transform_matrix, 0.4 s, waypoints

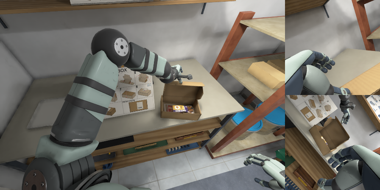R 403 -218 201, 17 19 -97, 64 72 26, 37, tips 13 14 104, 18 64 105, 4 64 105, -10 64 102. L 700 161 243, 47 -32 -82, -84 -43 -32, 57, tips 13 -5 104, 17 -74 105, 4 -74 105, -10 -74 103. Base. Head 33 47. Camera 122 43 681, 57 37 -73, 54 -84 0
right matrix: -0.747 0.643 0.170 0.403 0.665 0.722 0.191 -0.218 0.000 0.255 -0.967 0.201; gripper: 0.037; thumb: 0.013 0.014 0.104; index: 0.018 0.064 0.105; middle: 0.004 0.064 0.105; ring: -0.010 0.064 0.102
left matrix: 0.256 -0.844 0.471 0.700 -0.844 -0.433 -0.316 0.161 0.471 -0.317 -0.823 0.243; gripper: 0.057; thumb: 0.013 -0.005 0.104; index: 0.017 -0.074 0.105; middle: 0.004 -0.074 0.105; ring: -0.010 -0.074 0.103
base: 0.000 0.000 0.000
head: 0.576 0.819

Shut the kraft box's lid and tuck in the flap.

right matrix: -0.747 0.643 0.169 0.403 0.665 0.722 0.190 -0.219 0.000 0.254 -0.967 0.201
left matrix: 0.387 -0.889 0.247 0.641 -0.780 -0.458 -0.426 0.129 0.492 -0.028 -0.870 0.178; thumb: 0.012 -0.004 0.104; middle: 0.003 -0.074 0.105
